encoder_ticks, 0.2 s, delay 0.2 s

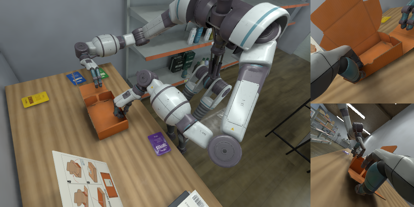R joints 34 44 -13 83 119 -83 -89, 600 -305 843, 4 60 -80, 3 80 60, 69, tips 21 12 153, 30 102 154, 6 103 154. L joints 67 32 -78 123 16 -90 77, 560 -23 848, 2 0 -100, -100 6 -2, 0, tips 21 -49 152, 29 -67 154, 5 -67 154. Torso joints 503. Base. Camera 804 499 1562, -45 -51 -73, -83 54 14
2430,2548,1901,2990,3405,1103,1036,69,21,12,153,30,102,154,6,103,154,2805,2416,1166,3443,2226,1018,2921,0,21,-49,152,29,-67,154,5,-67,154,503,0,0,2048

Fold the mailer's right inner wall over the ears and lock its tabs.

2427,2548,1910,3028,3414,1117,1066,67,21,15,154,30,102,154,6,103,154,2793,2418,1158,3437,2211,1029,2925,0,25,-73,143,29,-50,147,7,-59,149,503,0,0,2048
